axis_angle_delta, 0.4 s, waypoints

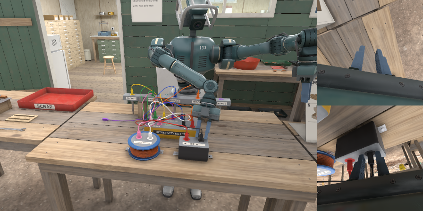R 615 55 89, 55 -15 -82, 26 97 0, 25. L 599 412 272, 9 14 -99, 82 -57 -1, 26. Base. Camera 1355 -16 539, -91 -13 -40, -15 99 0

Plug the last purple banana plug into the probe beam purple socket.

right position: -0.8 0.2 0.9; rotation: 0.41 0.78 -0.47 0.1; gripper: 2.6
left position: 0.0 0.0 0.0
base: 0.0 0.0 0.0
